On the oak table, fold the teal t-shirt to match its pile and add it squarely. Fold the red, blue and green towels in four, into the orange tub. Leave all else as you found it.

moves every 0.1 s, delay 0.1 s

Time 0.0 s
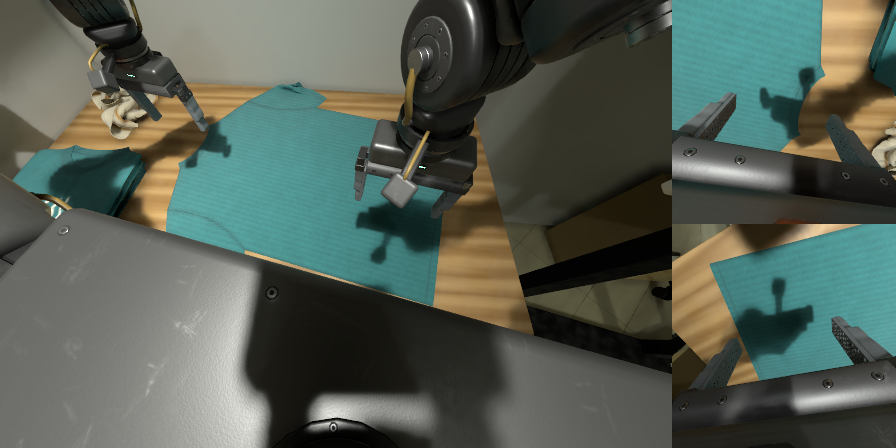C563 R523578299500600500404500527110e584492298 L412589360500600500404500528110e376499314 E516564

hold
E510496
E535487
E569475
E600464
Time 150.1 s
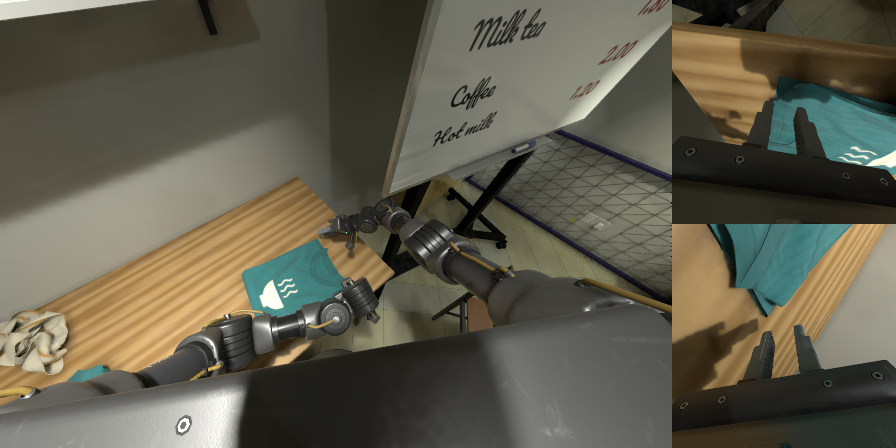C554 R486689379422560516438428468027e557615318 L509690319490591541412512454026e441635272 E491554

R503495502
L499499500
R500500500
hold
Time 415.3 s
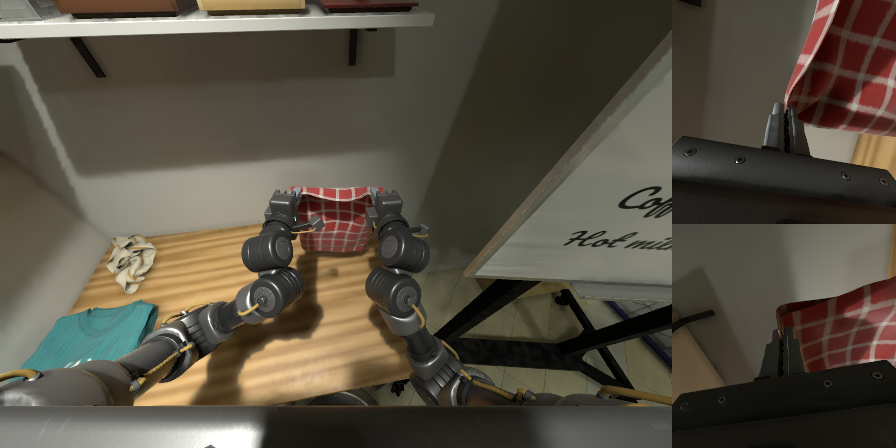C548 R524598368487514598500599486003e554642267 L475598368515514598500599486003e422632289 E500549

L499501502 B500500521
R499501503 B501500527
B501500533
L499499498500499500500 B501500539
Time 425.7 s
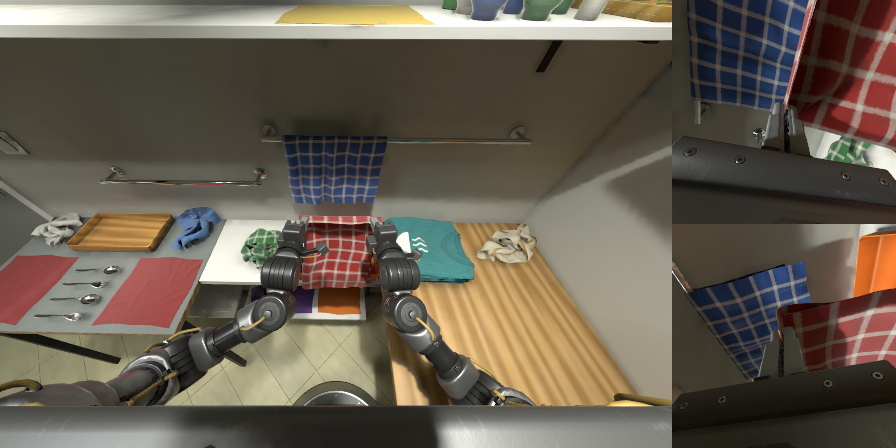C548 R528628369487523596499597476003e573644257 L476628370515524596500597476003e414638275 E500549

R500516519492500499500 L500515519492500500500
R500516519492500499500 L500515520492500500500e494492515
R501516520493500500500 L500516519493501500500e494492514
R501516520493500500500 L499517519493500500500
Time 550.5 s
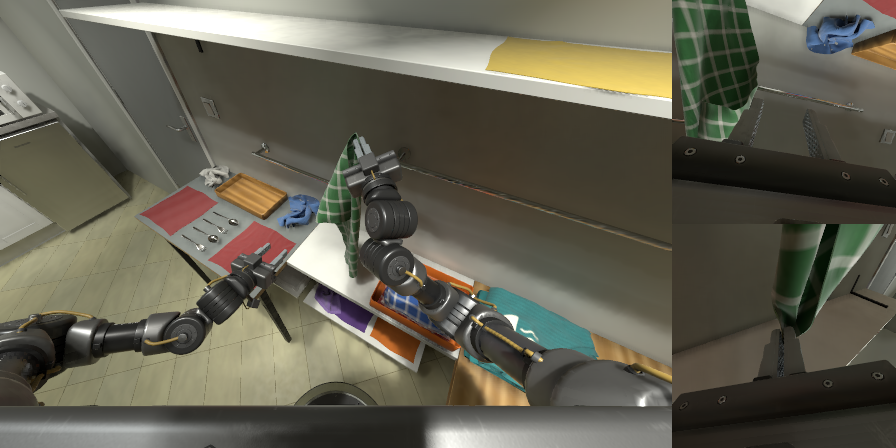C548 R513566375479482596407533486004e568627296 L455641352539529587409501541050e367608277 E500549

R499497505495494517500e510494507 L509497496501503499500
R499497505495494518500e511495505 L509497496501503499500
R499498504495494517500e510496503 L509497496501503500500
R499498504495494517500e509496503 L509497496501504500500
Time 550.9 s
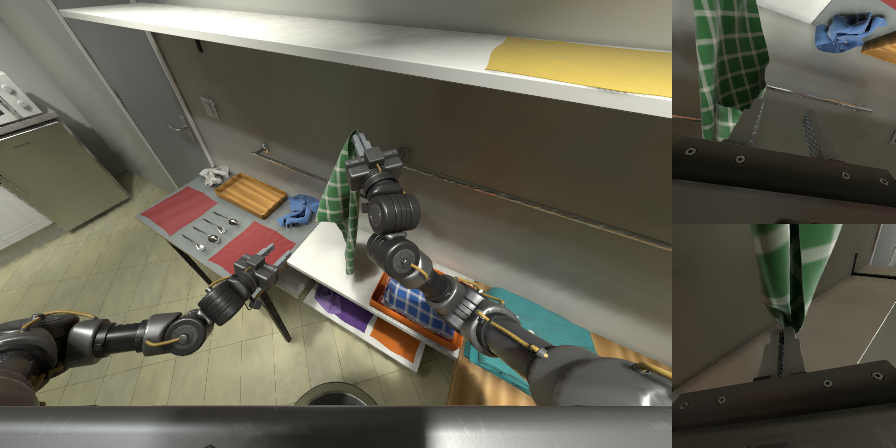C548 R512565377476483595403509477004e571625298 L459640350543528586410501544050e368609277 E500549

R499498504495495517500e507497503 L509497496502504499500
R499498504494495518500 L509497495502504499500
R499498504494495518500 L510497495501505499500
R499499504494495517500 L511496495501505499500
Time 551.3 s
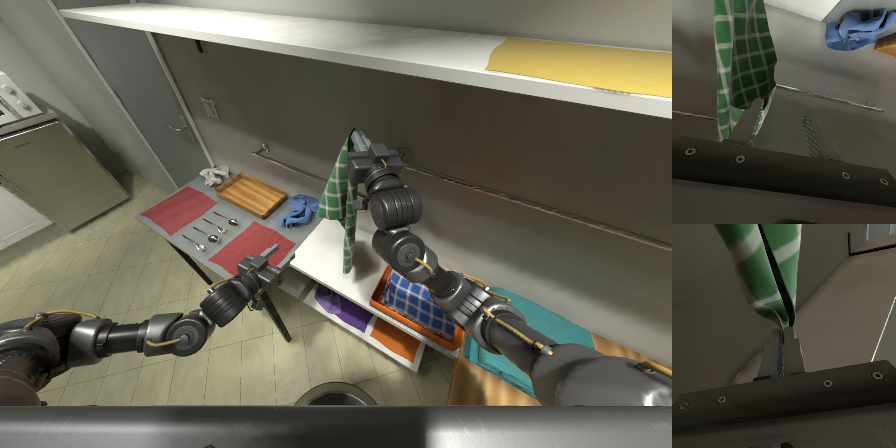C548 R512564379473484595406483470004e574623299 L462639349548526584413501549050e368609277 E500549

R499499505494495517500 L511496495502505499500
R500499505493495517500 L512496494502505500500
R500499504493495517500 L511496495501505500500
R499498504493495517500 L512496495501505499500
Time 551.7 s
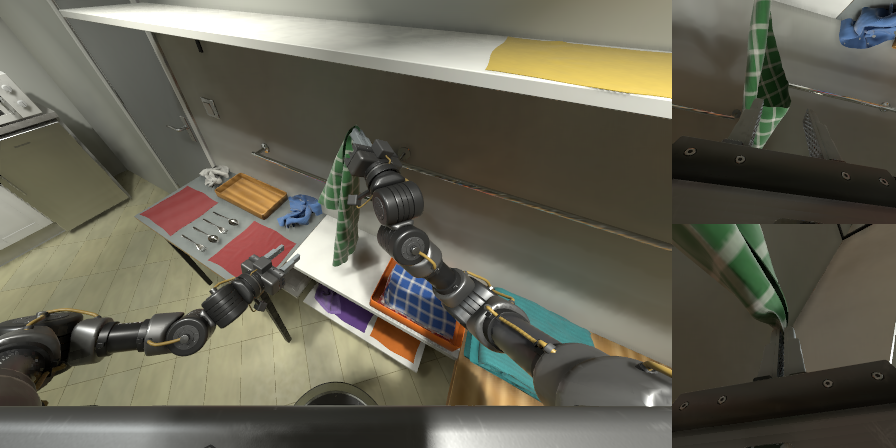C548 R511564381470485594415459467004e575623300 L467638347553524581416500555050e368609278 E500549

R498499504494495517500 L512497494502505499500
R499499504494496517500 L511496494502504499500
R499499503495496514500 L509497496501503500500
R499498501497497510500 L507497497501503500500
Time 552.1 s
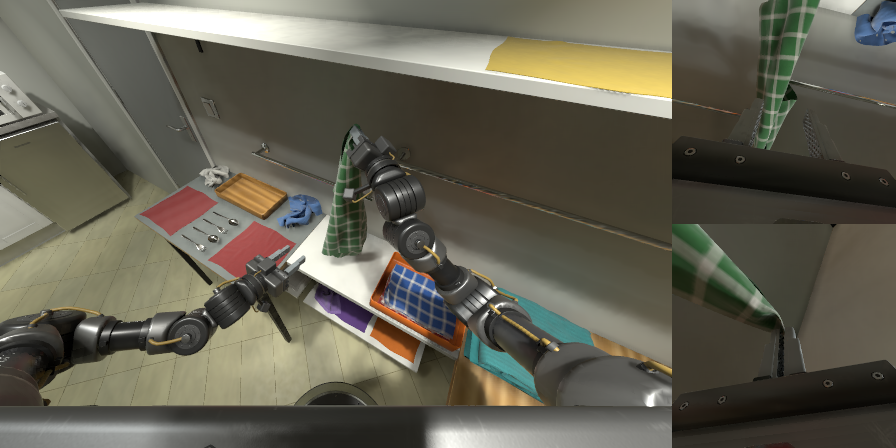C548 R511563383468486594430437467004e576622300 L471636344559521578420500560050e369609279 E500549

R500499501498499505500 L504499498
L502500499
R500500500500500500500
hold
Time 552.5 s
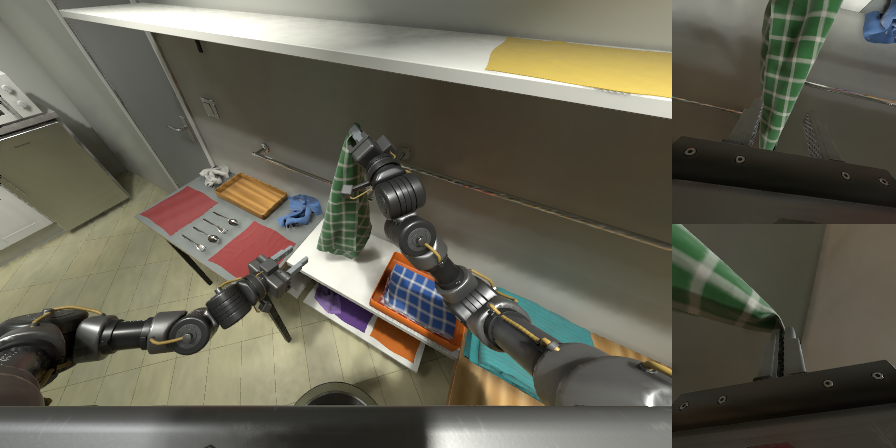C548 R511563383467487593436430467004e575622300 L473636344561521577422499562050e370609280 E500549

hold
hold
hold
hold
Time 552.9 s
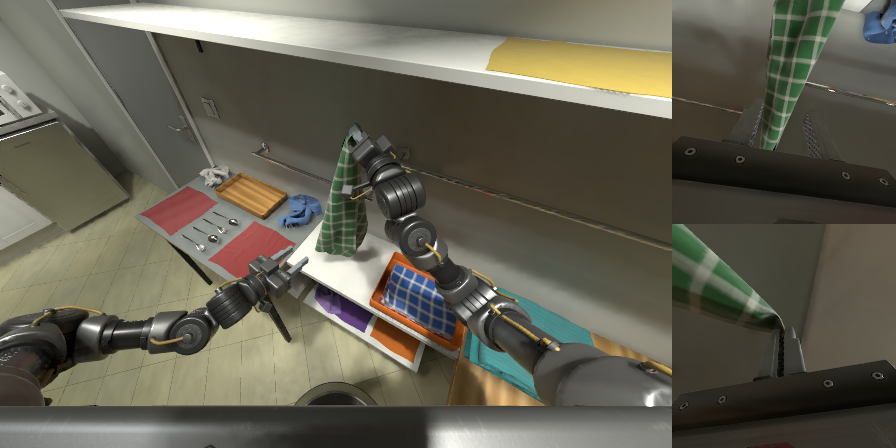C548 R511563383467486593436430467004e576622300 L473636344561521577422499562050e370609280 E500549

hold
hold
hold
hold
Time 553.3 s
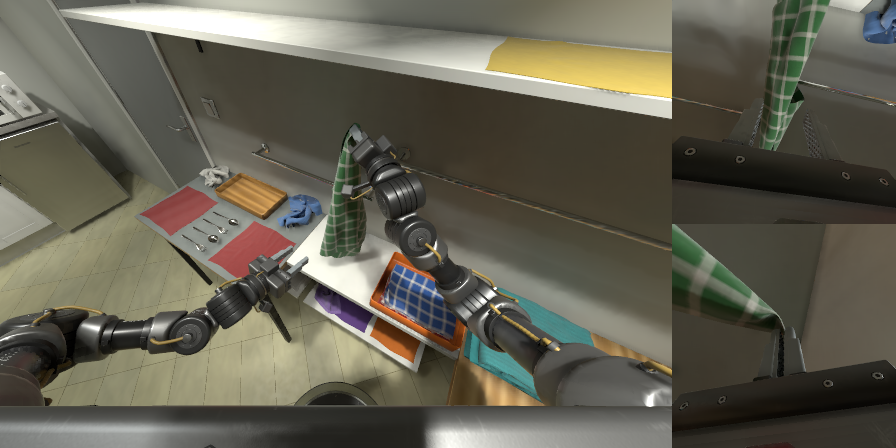C548 R511563383467486593436430467004e576622300 L473636344561521577422499562050e370609280 E500549

hold
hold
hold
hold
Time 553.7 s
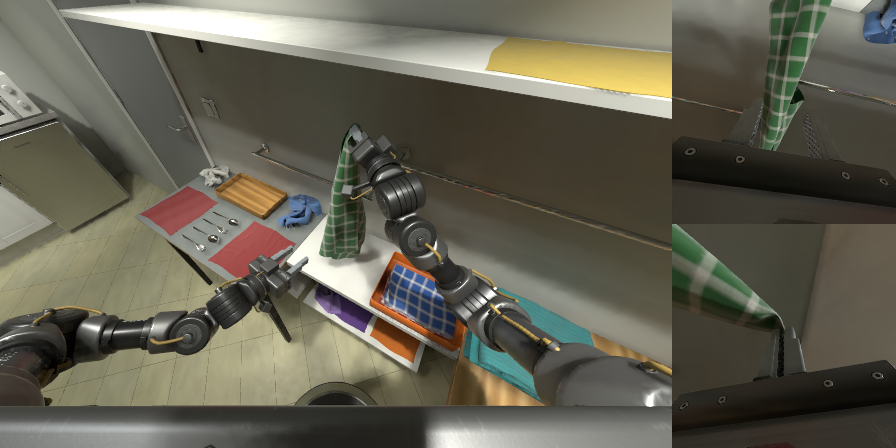C548 R511563383467486593436430467004e576622300 L473636344561521577422499562050e370609280 E500549

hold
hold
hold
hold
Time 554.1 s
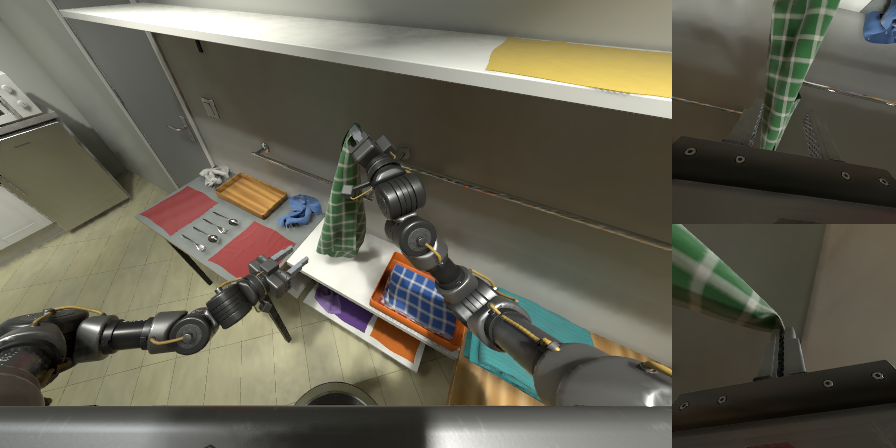C548 R511563383467486593436430467004e576622300 L473636344561521577422499562050e370609280 E500549

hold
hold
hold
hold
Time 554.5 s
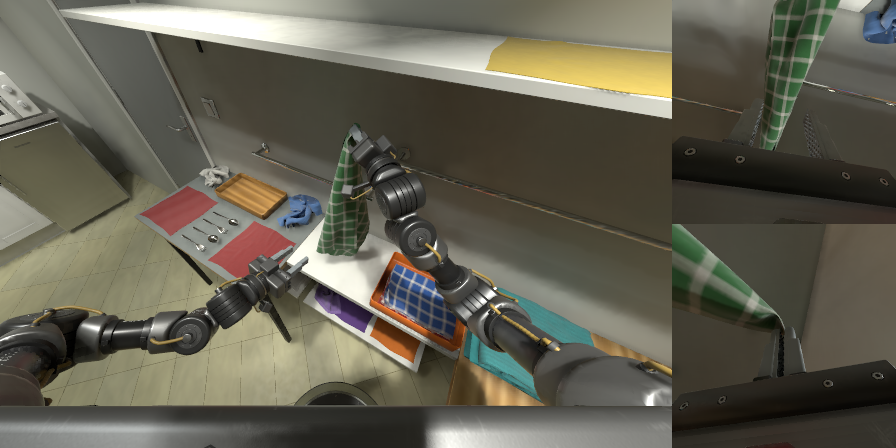C548 R511563383467486593436430467004e576622300 L473636344561521577422499562050e370609280 E500549

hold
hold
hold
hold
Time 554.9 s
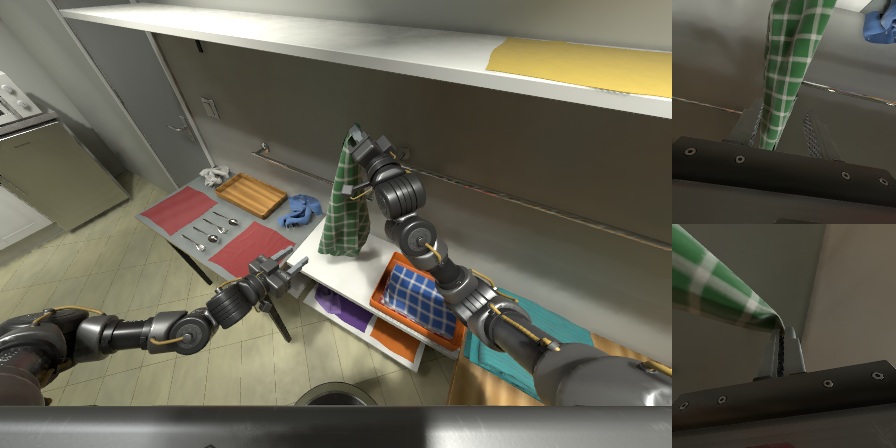C548 R511563383467486593436430467004e576622300 L473636344561521577422499562050e370609280 E500549

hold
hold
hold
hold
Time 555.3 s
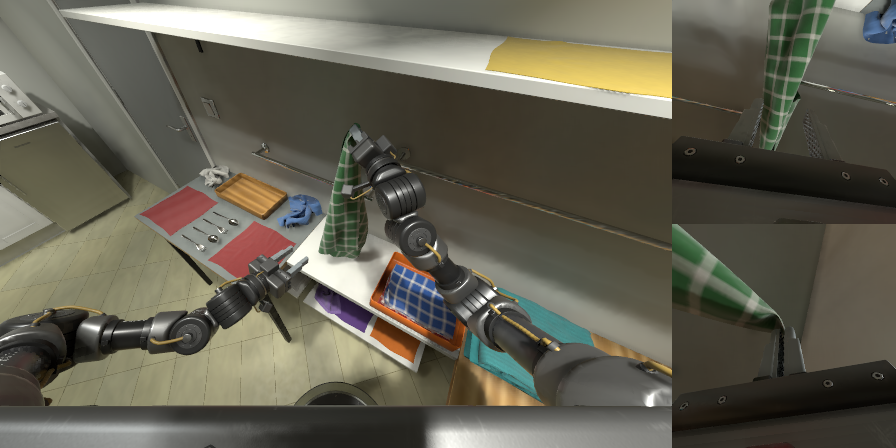C548 R511563383467486593436430467004e576622300 L473636344561521577422499562050e370609280 E500549

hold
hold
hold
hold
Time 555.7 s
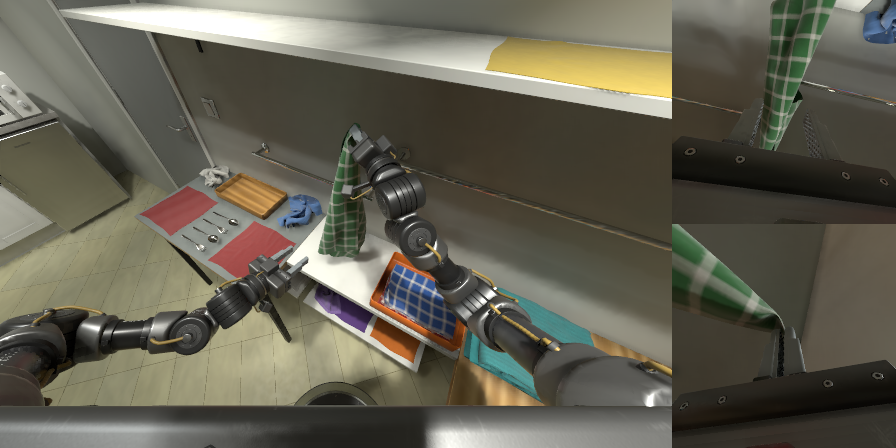C548 R511563383467486593436430467004e576622300 L473636344561521577422499562050e370609280 E500549

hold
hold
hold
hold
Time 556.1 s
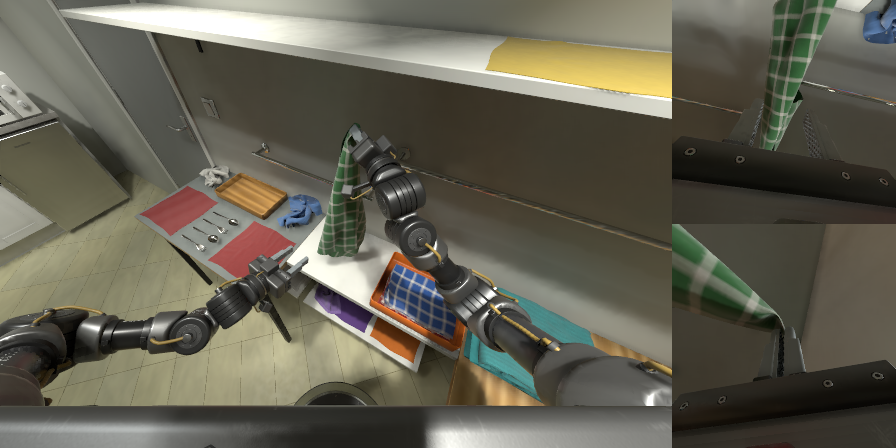C548 R511563383467486593436430467004e576622300 L473636344561521577422499562050e370609280 E500549

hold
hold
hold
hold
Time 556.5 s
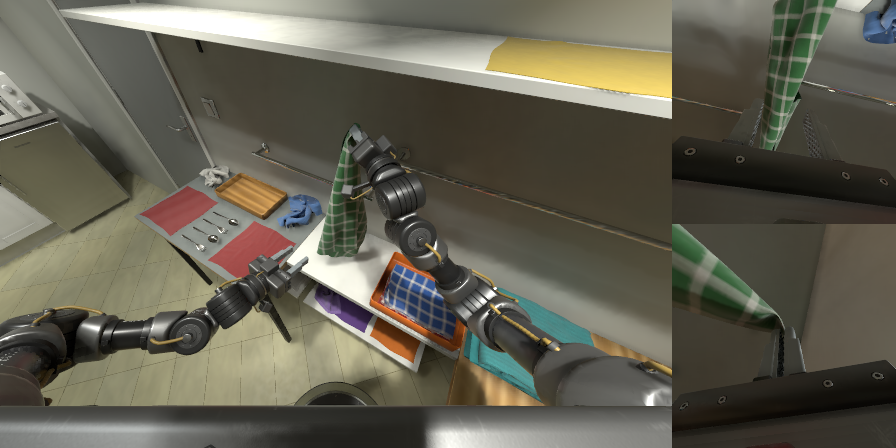C548 R511563383467486593436430467004e576622300 L473636344561521577422499562050e370609280 E500549

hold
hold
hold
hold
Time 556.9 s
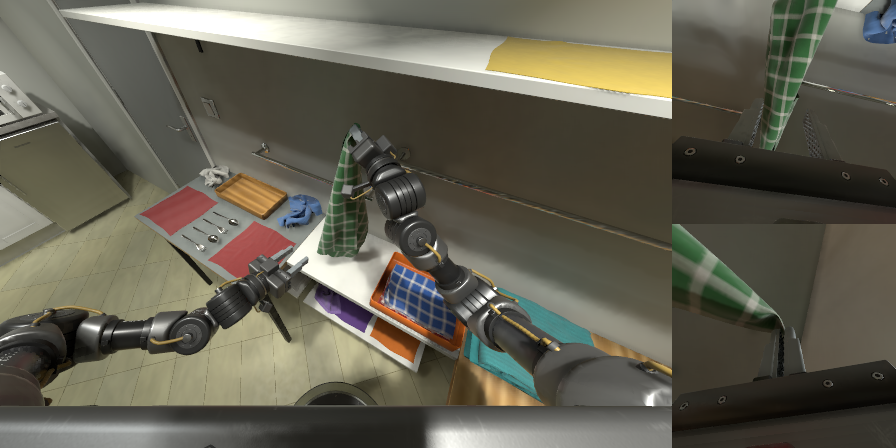C548 R511563383467486593436430467004e576622300 L473636344561521577422499562050e370609280 E500549

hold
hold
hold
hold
R500499500501500497500
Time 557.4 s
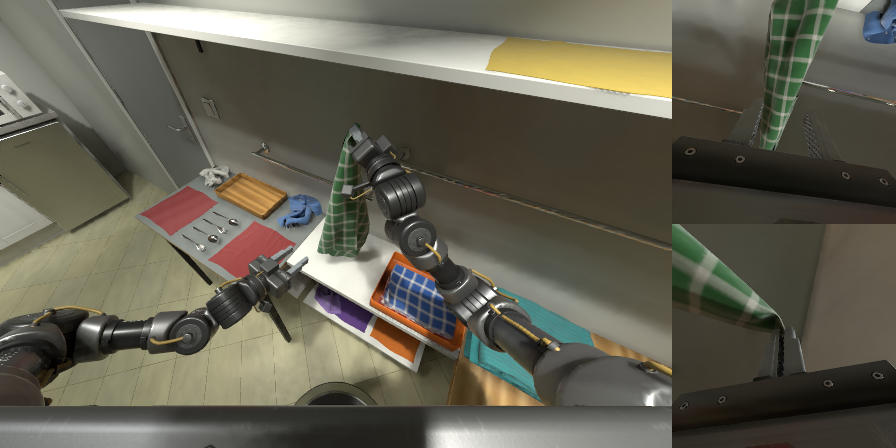C548 R511563383467486593436430467004e576622300 L473636344561521577422499562050e370609280 E500549

R500499500502501494500e505497503
R500500499504502490500
R500500499505502488500
R500499500505502486500
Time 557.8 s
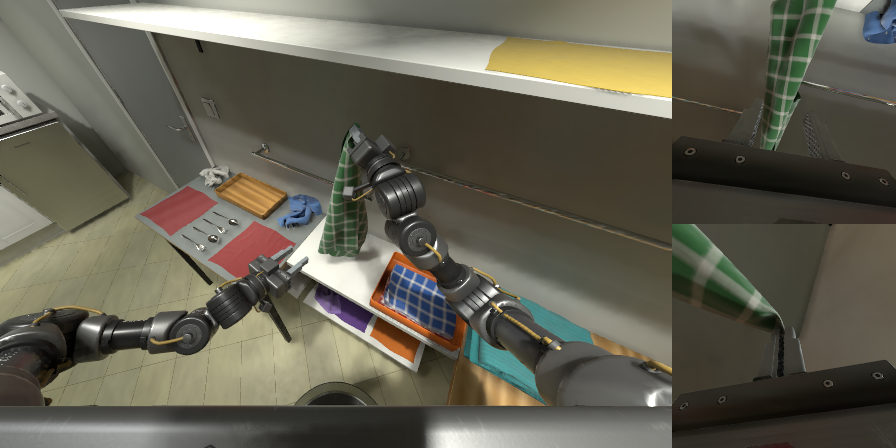C548 R511563383467486593429438466004e577622301 L473636344561521577422499562050e370609280 E500549

R500499500505502486500
R500500500505502486500
R500500500505502486500
R501500500505502486500
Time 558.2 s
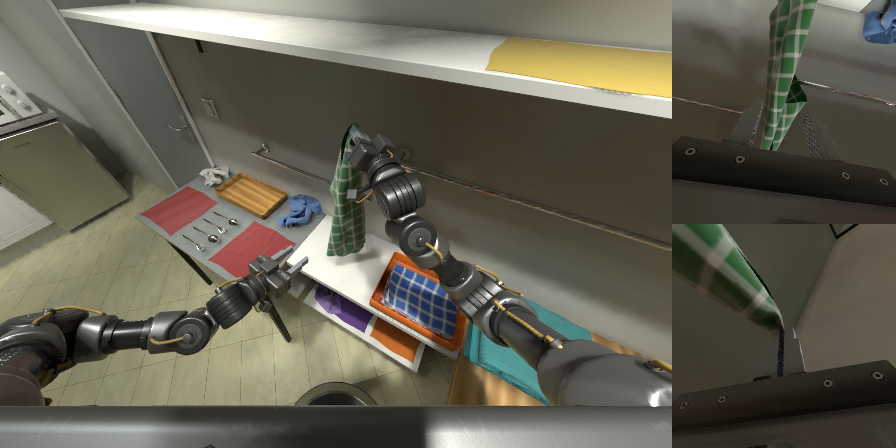C548 R511563383467486593418456464004e579620302 L473636344561521577422499562050e370609280 E500549

R500500499505502486500
R500500499506502486500
R500499500506502486500e507494504
R500500500505502486500
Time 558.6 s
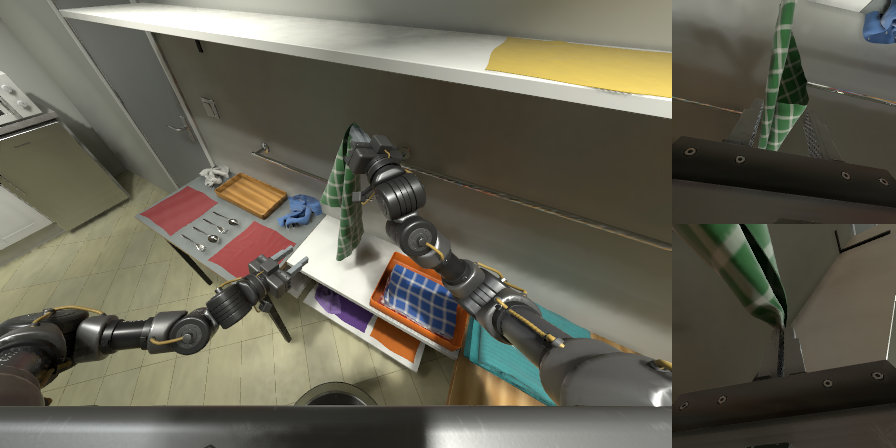C548 R511563383467486593410475464004e580619303 L473636344561521577422499562050e370609280 E500549

R500500500505502486500
R500500500505502486500
R500499500505502486500
R500499500505502486500
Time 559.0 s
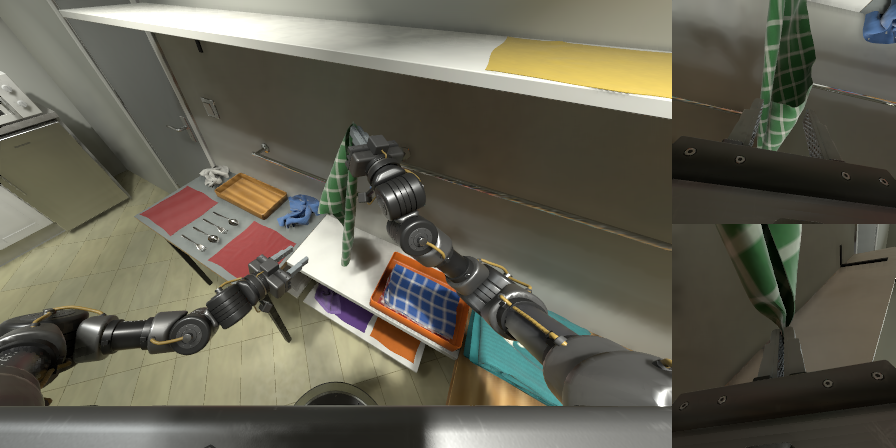C548 R511563383467486593406496466004e583617304 L473636344561521577422499562050e370609280 E500549

R501500500505502486500
R501500500505502486500
R500500499505502486500
R500500499506502486500
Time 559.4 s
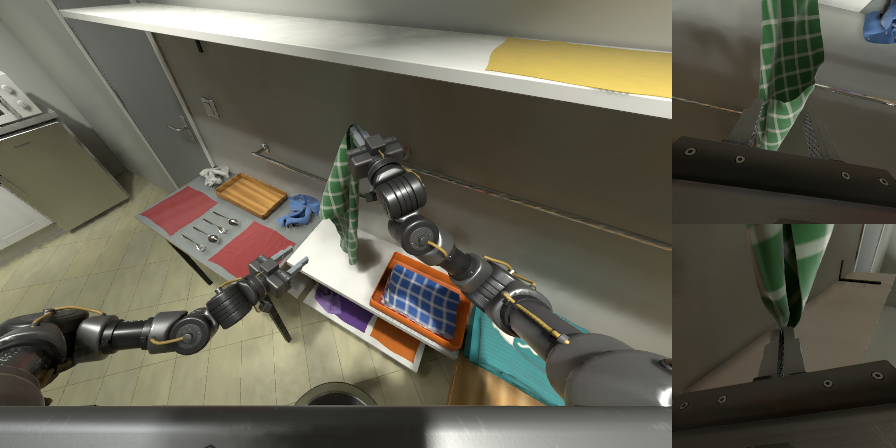C548 R511563383467486593407517469004e585615305 L473636344561521577422499562050e370609280 E500549

R500500500505502486500e504494504
R500499500504502489500
R500499500503502492500
hold
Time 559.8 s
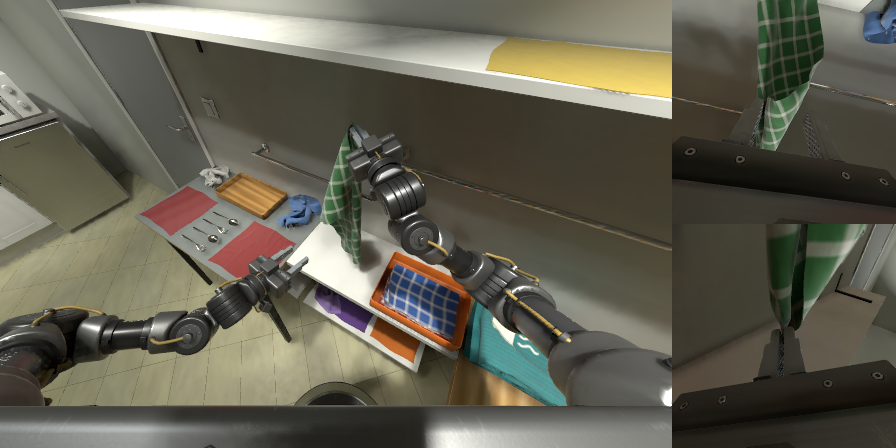C548 R511563383467486593410535473004e586613307 L473636344561521577422499562050e370609280 E500549

hold
hold
hold
hold
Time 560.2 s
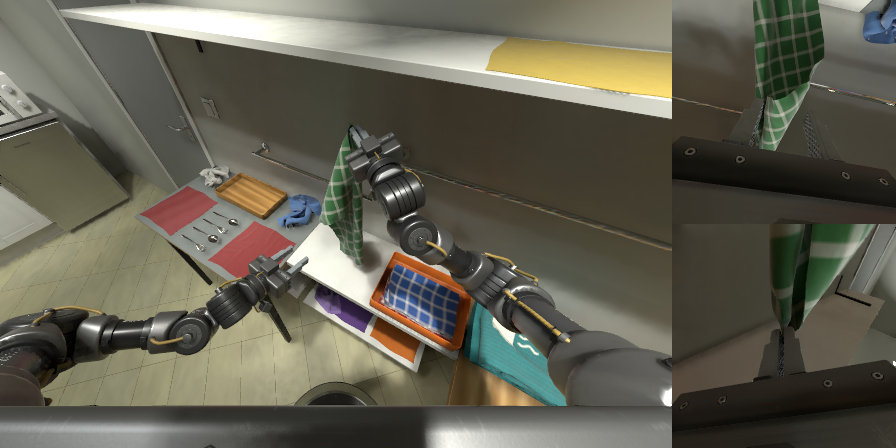C548 R511563383467486593411537474004e586613307 L473636344561521577422499562050e370609280 E500549

hold
hold
hold
hold
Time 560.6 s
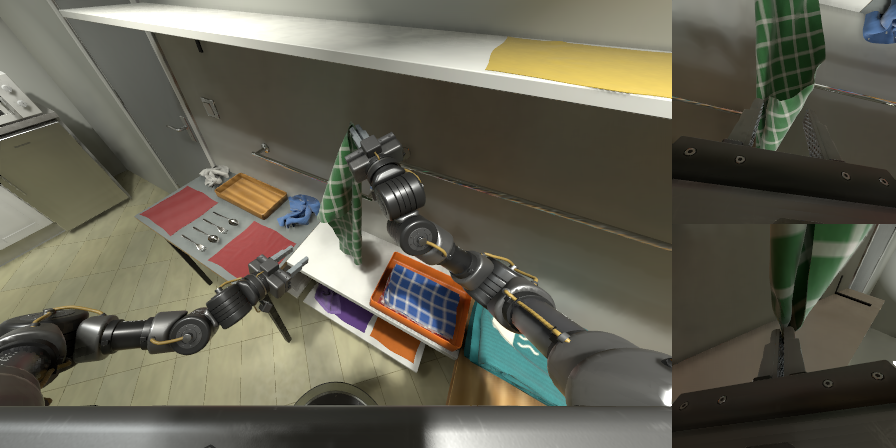C548 R511563383467486593411537474004e586613307 L473636344561521577422499562050e370609280 E500549

hold
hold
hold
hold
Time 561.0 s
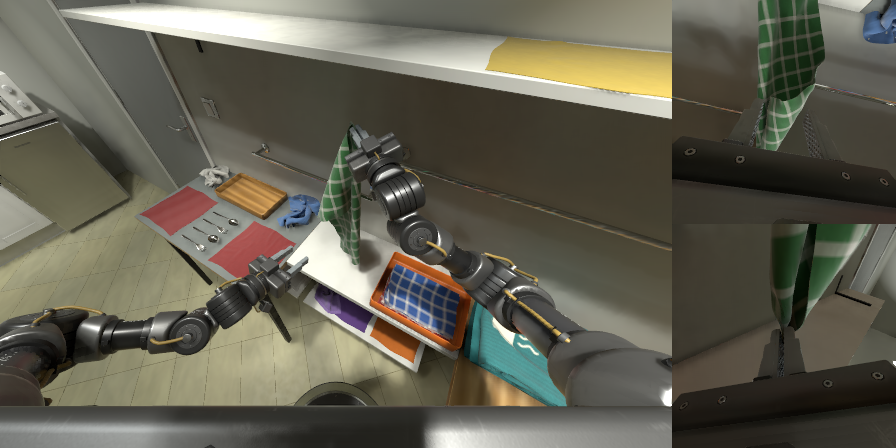C548 R511563383467486593411537474004e586613307 L473636344561521577422499562050e370609280 E500549

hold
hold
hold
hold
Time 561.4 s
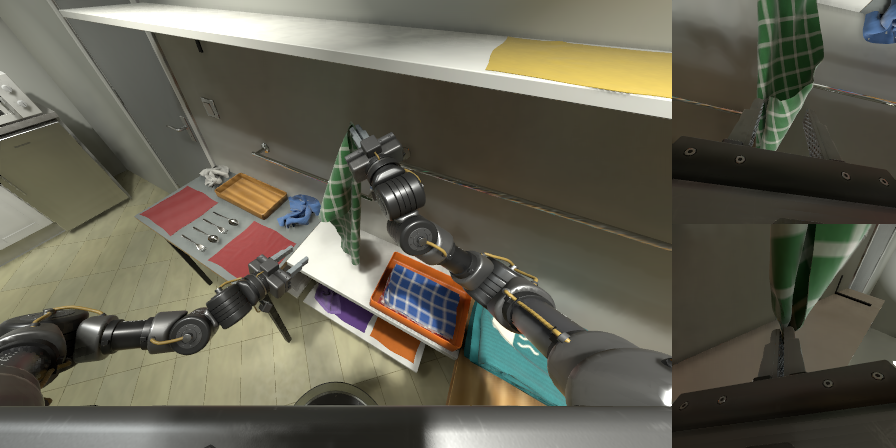C548 R511563383467486593411537474004e586613307 L473636344561521577422499562050e370609280 E500549

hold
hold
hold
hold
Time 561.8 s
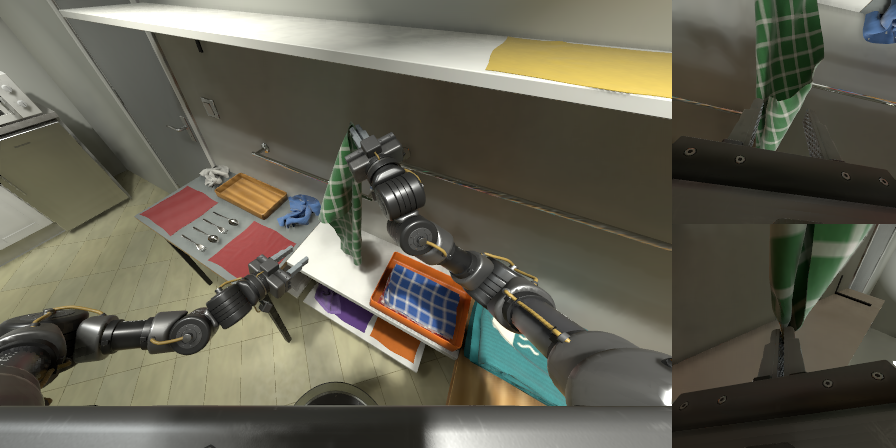C548 R511563383467486593411537474004e586613307 L473636344561521577422499562050e370609280 E500549

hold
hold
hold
L505497502500497501503e508506505
L511494505501493502509e519515507
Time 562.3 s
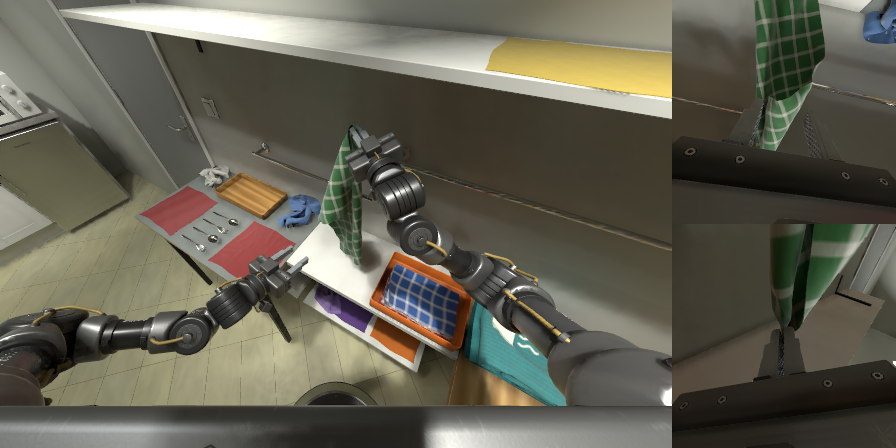C548 R511563383467486593411537474004e586613307 L473636344560521577421499562050e370609280 E500549

L518490510503490504500
L523488513504487505506
L525488515503485506500
L524488516503484506505
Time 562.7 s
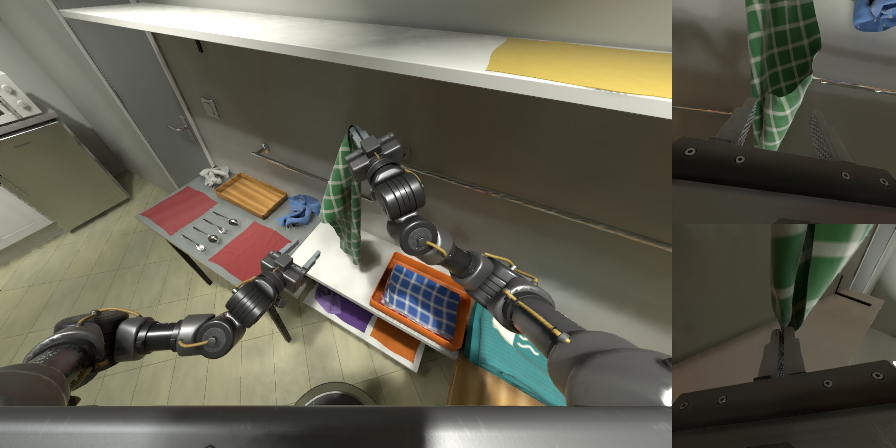C548 R511563383467486593411537474004e586613307 L481632348548520585414493550065e381618282 E500549

L523488518503485505500
L524488520504485505506e579534494
L523488522504484506500e584530487
L522489522503484506500e584523482
